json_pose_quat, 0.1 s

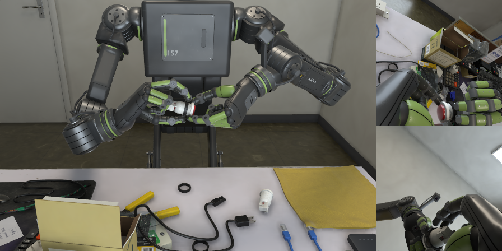R 496 -22 242, 0 97 -23, -4 23 97, 36, tips 16 21 124, 24 71 125, 6 73 125, -10 40 60, -22 40 55. L 499 2 237, -22 -94 -26, -88 8 47, 15, tips 15 -25 124, 15 -66 125, 7 -45 63, -10 -43 56, -22 -42 51. Camera 1144 -31 499, -91 3 -42, 3 100 1
{"right": {"position": [0.496, -0.022, 0.242], "rotation": [0.013, -0.018, 0.783, 0.622], "gripper": 0.036, "thumb": [0.016, 0.021, 0.124], "index": [0.024, 0.071, 0.125], "middle": [0.006, 0.073, 0.125], "ring": [-0.010, 0.040, 0.060], "little": [-0.022, 0.040, 0.055]}, "left": {"position": [0.499, 0.002, 0.237], "rotation": [0.557, 0.632, -0.479, 0.248], "gripper": 0.015, "thumb": [0.015, -0.025, 0.124], "index": [0.015, -0.066, 0.125], "middle": [0.007, -0.045, 0.063], "ring": [-0.010, -0.043, 0.056], "little": [-0.022, -0.042, 0.051]}}

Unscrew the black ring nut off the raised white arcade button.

{"right": {"position": [0.495, -0.022, 0.243], "rotation": [-0.099, 0.126, 0.772, 0.615], "gripper": 0.043, "thumb": [0.016, 0.018, 0.124], "index": [0.024, 0.075, 0.125], "middle": [0.006, 0.075, 0.125], "ring": [-0.010, 0.040, 0.064], "little": [-0.022, 0.040, 0.057]}, "left": {"position": [0.498, 0.002, 0.237], "rotation": [0.458, 0.595, -0.541, 0.379], "gripper": 0.000, "thumb": [0.017, -0.050, 0.116], "index": [0.019, -0.043, 0.117], "ring": [-0.011, -0.043, 0.056]}}
